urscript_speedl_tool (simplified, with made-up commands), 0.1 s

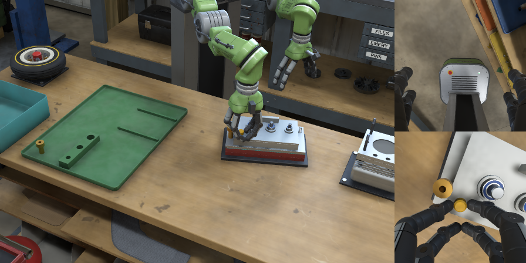R 151 895 1200, 0 100 0, 96 0 29, 17, tips 18 -16 146, 18 17 146, -18 8 147, -18 -6 147. L 365 930 1579, 0 100 0, -84 0 -54, 126, tips 18 74 147, 18 -74 147, -18 -74 147, -18 74 147. Base. Camera 984, 1 60 80, 100 -2 0

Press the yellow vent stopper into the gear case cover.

right: speedl(in_tool([-0.006, -0.002, -0.014, 0.00, 0.00, 0.00]), a=5)
right: rq_move(255)
right: set_thumb([0.000, 0.101, -0.051])
right: set_index([0.000, -0.133, -0.074])
right: set_middle([0.000, -0.131, -0.093])
right: set_ring([0.000, 0.126, -0.082])
left: speedl(in_tool([0.000, 0.000, 0.000, 0.00, 0.00, 0.00]), a=5)
left: rq_move(0)
left: set_thumb([0.000, 0.000, 0.000])
left: set_index([0.000, 0.000, 0.000])
left: set_middle([0.000, 0.000, 0.000])
left: set_ring([0.000, 0.000, 0.000])
set_base([0.000, 0.000, 0.00])
